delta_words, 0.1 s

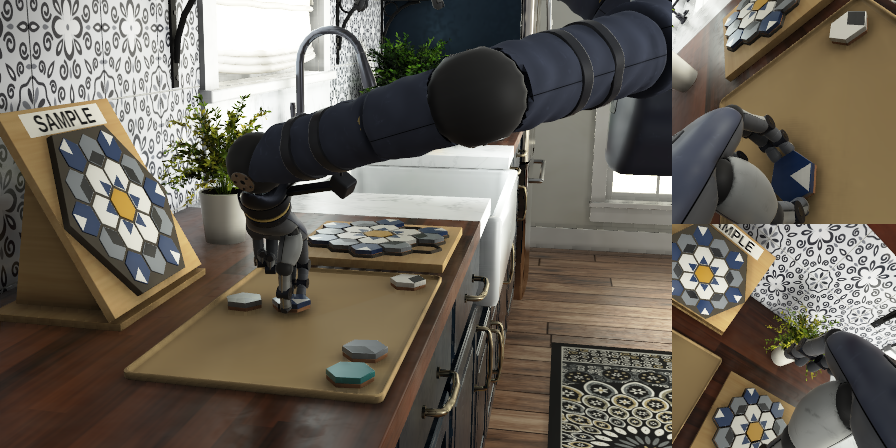R 91 -45 1335, 0 100 0, -96 0 28, 96, tips 15 -12 123, 21 106 124, 4 106 125, -13 107 122, -28 104 102. L -62 344 1140, 0 100 0, -16 0 -99, 43, tips 15 -18 124, 24 -75 125, 6 -76 125, -10 -40 65, -21 -39 59. Camera 1283, 0 21 98, 100 0 0

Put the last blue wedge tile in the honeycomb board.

R right 0 L right 4 up 19 away 5 tipaway 0 close 16t501489498i499505499m500506499r500500497l501500497
